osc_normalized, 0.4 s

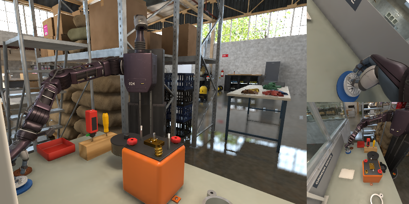R 632 -266 63, -1 0 -100, 98 -19 -1, 17, tips 13 25 104, 20 55 106, 5 54 105, -8 34 55, -18 33 50. Base. Camera 1028 301 409, -96 -22 -18, -22 98 0

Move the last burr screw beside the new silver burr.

[-0.197, -0.251, -0.034, 0.000, 0.000, 0.000, 0.57, 0.000, 0.000, 0.000, 0.000, 0.000, 0.000, 0.000, 0.000, 0.000, 0.000, 0.000, 0.000, 0.000, 0.000, 0.000, 0.000, 0.000, 0.000]
